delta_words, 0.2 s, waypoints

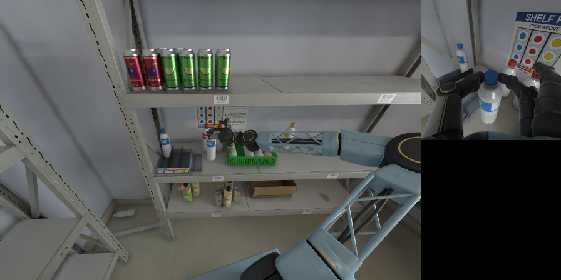R 9 452 761, -68 23 70, 72 0 70, 22, tips 0 -23 175, 30 96 175, 0 22 177, -30 100 174. Base. Head -15 34. Camera 1650, 0 56 83, 100 0 0

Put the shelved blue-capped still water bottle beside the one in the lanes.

R left 23 up 15 near 33 ccw 3 close 15t500529487i500499501m500456476r500496501 B500500500
